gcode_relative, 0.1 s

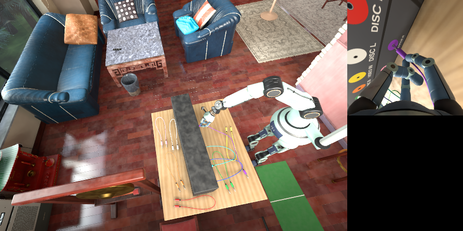R 677 -167 61, 60 9 -80, -80 9 -59, 14, tips 0 28 100, 7 6 146, -6 6 146. Base. Camera 918 402 1254, -2 -52 -86, -98 20 -9

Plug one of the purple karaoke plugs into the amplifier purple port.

G91 G1 X5.7 Y-0.2 Z0.9 A-0.2 B0.0 C0.3 S18.1
M100 (thumb) 0.0 0.4 1.0
